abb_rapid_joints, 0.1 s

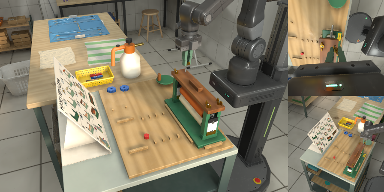R joints -15 13 107 0 60 92, 400 21 234, 0 0 -100, -97 -22 0, 13. Torso joints 529. Base. Camera 873 911 741, -24 -79 -57, -95 30 -2
MoveAbsJ [-14.6,12.7,107.1,-0.1,60.0,91.6], vmax, fine, tool0;
g_MoveTo 12.9;
Set_torso [529.2];
Set_base [0.0,0.0,0.0];

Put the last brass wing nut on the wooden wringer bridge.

MoveAbsJ [-15.0,13.4,107.4,-0.1,59.2,91.5], vmax, fine, tool0;
g_MoveTo 0.2;
Set_base [0.0,0.1,0.0];
